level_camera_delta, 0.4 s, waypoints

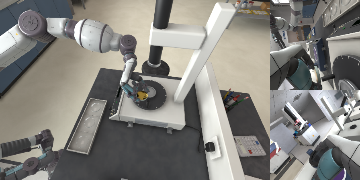R -147 283 -25, 88 34 33, 34 2 -94, 119, tips 21 -14 152, 30 130 154, 6 130 155. L 38 513 358, 67 49 -55, 63 1 78, 31, tips 21 -23 153, 22 -92 155, 8 -56 78. Camera 701, 1 80 60, 100 -1 0

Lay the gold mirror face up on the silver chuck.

R500500500 L522505556500509500485t499491499i501509498m500500500
